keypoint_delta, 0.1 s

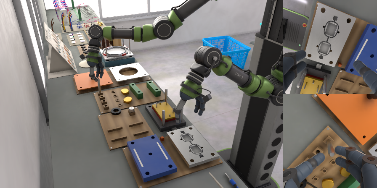R -259 620 1205, 4 100 9, 34 -10 93, 18, tips 0 -18 145, 12 18 146, -12 17 146. L 165 571 768, 0 100 0, -82 0 -57, 87, tips 0 53 145, 12 -51 147, -12 -51 147. Base. Camera 737, -1 52 85, 100 3 0

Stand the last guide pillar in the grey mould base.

R501528499498501497500500506t500500500i500501500m500500500 L500500500496500497503500502t500500500i500500500m500499500 B500500500
